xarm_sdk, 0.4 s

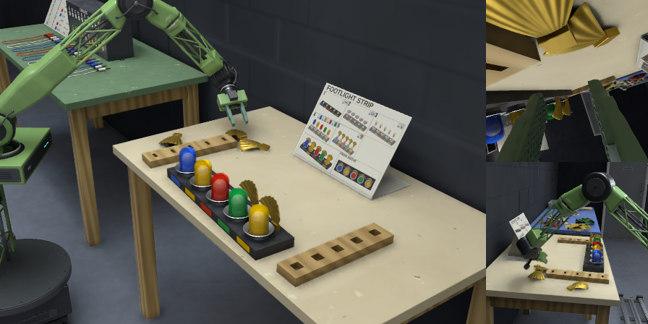R 968 78 82, 29 -79 -54, 95 29 9, 42. Base. Camera 988 -2031 959, 0 90 -44, 100 1 0
arm.set_servo_cartesian([968.2, 77.8, 82.2, 170.6, 56.6, 98.9])
arm.set_gripper_position(343)
base.move(0.0, 0.0, 0.0)

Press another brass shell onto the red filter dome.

arm.set_servo_cartesian([970.1, 94.1, 67.4, 179.1, 60.2, 113.7])
base.move(0.2, -0.2, 0.0)
